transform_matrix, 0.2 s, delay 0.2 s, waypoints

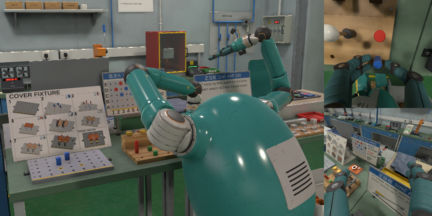R 405 -424 403, 88 21 -42, 28 -96 11, 126, tips 0 -75 146, 12 74 147, -12 74 147. L 330 -164 46, -1 1 -100, -33 -95 0, 30, tips 0 24 145, 12 -24 146, -12 -23 146. Base. Camera -642 956 547, 70 -67 -23, -70 -72 -1
right matrix: 0.375 0.276 0.885 0.405 0.208 -0.955 0.210 -0.424 0.903 0.106 -0.416 0.403; gripper: 0.126; thumb: 0.000 -0.075 0.146; index: 0.012 0.074 0.147; middle: -0.012 0.074 0.147
left matrix: 0.945 -0.327 -0.005 0.330 -0.327 -0.945 0.007 -0.164 -0.007 -0.005 -1.000 0.046; gripper: 0.030; thumb: 0.000 0.024 0.145; index: 0.012 -0.024 0.146; middle: -0.012 -0.023 0.146
base: 0.000 0.000 0.000

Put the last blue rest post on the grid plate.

left matrix: 0.945 -0.326 -0.004 0.330 -0.326 -0.945 0.006 -0.164 -0.006 -0.004 -1.000 0.044; gripper: 0.023; thumb: 0.000 0.022 0.145; index: 0.012 -0.021 0.146; middle: -0.012 -0.021 0.146
